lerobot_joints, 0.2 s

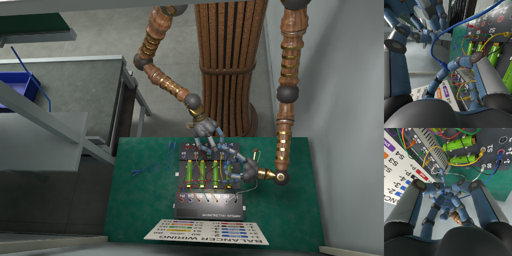R joints -82 -36 45 129 10 -58 -63, 542 -83 264, 61 36 -70, -43 90 8, 34, tips 0 -27 179, 26 0 179, 0 27 179, -26 0 179. L joints 16 24 -28 57 88 -94 -47, 625 -29 227, -25 -94 -22, -77 33 -55, 4, tips 0 13 161, 116 0 177, 0 -11 160, -115 0 177. Torso joints 623. Base. Camera 934 -63 1466, -39 -11 -92, -4 99 -10
{"right_j1.pos": -82.1, "right_j2.pos": -35.8, "right_j3.pos": 45.1, "right_j4.pos": 129.2, "right_j5.pos": 10.1, "right_j6.pos": -57.8, "right_j7.pos": -62.8, "right_grip.pos": 17, "right_thumb_x.pos": 0.0, "right_thumb_y.pos": -26.7, "right_thumb_z.pos": 179.0, "right_index_x.pos": 26.5, "right_index_y.pos": -0.2, "right_index_z.pos": 178.7, "right_middle_x.pos": -0.1, "right_middle_y.pos": 27.0, "right_middle_z.pos": 178.6, "right_ring_x.pos": -26.3, "right_ring_y.pos": 0.1, "right_ring_z.pos": 178.6, "left_j1.pos": 15.8, "left_j2.pos": 24.4, "left_j3.pos": -27.7, "left_j4.pos": 57.0, "left_j5.pos": 87.6, "left_j6.pos": -94.3, "left_j7.pos": -46.6, "left_grip.pos": 2, "left_thumb_x.pos": 0.0, "left_thumb_y.pos": 12.8, "left_thumb_z.pos": 160.8, "left_index_x.pos": 115.8, "left_index_y.pos": 0.2, "left_index_z.pos": 177.0, "left_middle_x.pos": -0.2, "left_middle_y.pos": -11.2, "left_middle_z.pos": 160.5, "left_ring_x.pos": -115.4, "left_ring_y.pos": -0.2, "left_ring_z.pos": 177.1, "t1.pos": 623.3, "forward.pos": 0.0, "left.pos": 0.0, "turn_left.pos": 0.0}

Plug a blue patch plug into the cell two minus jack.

{"right_j1.pos": -85.8, "right_j2.pos": -37.8, "right_j3.pos": 48.9, "right_j4.pos": 128.1, "right_j5.pos": 13.3, "right_j6.pos": -52.7, "right_j7.pos": -68.6, "right_grip.pos": 18, "right_thumb_x.pos": 0.0, "right_thumb_y.pos": -27.2, "right_thumb_z.pos": 178.9, "right_index_x.pos": 26.4, "right_index_y.pos": -0.2, "right_index_z.pos": 178.9, "right_middle_x.pos": -0.1, "right_middle_y.pos": 27.3, "right_middle_z.pos": 178.6, "right_ring_x.pos": -26.3, "right_ring_y.pos": 0.2, "right_ring_z.pos": 178.7, "left_j1.pos": 15.2, "left_j2.pos": 25.4, "left_j3.pos": -27.6, "left_j4.pos": 55.5, "left_j5.pos": 88.6, "left_j6.pos": -95.5, "left_j7.pos": -46.0, "left_grip.pos": 0, "left_thumb_x.pos": 0.0, "left_thumb_y.pos": 2.2, "left_thumb_z.pos": 152.5, "left_index_x.pos": 116.3, "left_index_y.pos": 0.2, "left_index_z.pos": 177.0, "left_middle_x.pos": -0.5, "left_middle_y.pos": 4.8, "left_middle_z.pos": 147.5, "left_ring_x.pos": -116.1, "left_ring_y.pos": -0.2, "left_ring_z.pos": 177.2, "t1.pos": 623.2, "forward.pos": 0.0, "left.pos": 0.0, "turn_left.pos": 0.0}
